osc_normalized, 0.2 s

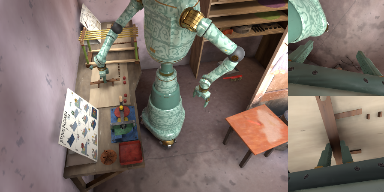R 454 -239 867, 1 2 -100, -47 -88 -3, 23. L -22 360 797, 6 -4 -100, 8 100 -4, 110. Base. Camera 926 984 2020, -39 -56 -73, -79 61 -4

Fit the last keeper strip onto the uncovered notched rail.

[0.000, 0.002, 0.050, 0.059, -0.001, 0.078, 1.00, 0.000, 0.000, 0.000, 0.000, 0.000, 0.000, -1.00, 0.000, 0.000, 0.000]
